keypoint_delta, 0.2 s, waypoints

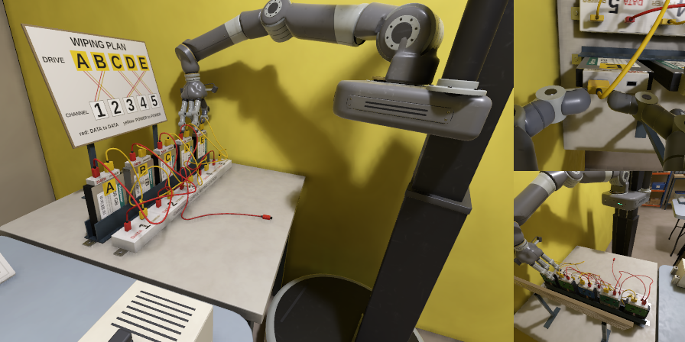R -227 258 1096, 16 99 -3, -29 2 -96, 16, tips 0 -21 159, 30 95 176, 0 18 161, -30 95 176. Base. Camera 454, 3 39 92, 100 -8 0

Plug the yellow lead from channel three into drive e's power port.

R499506498496501487504500514t500519487i500500500m500471481r500501500 B500500500
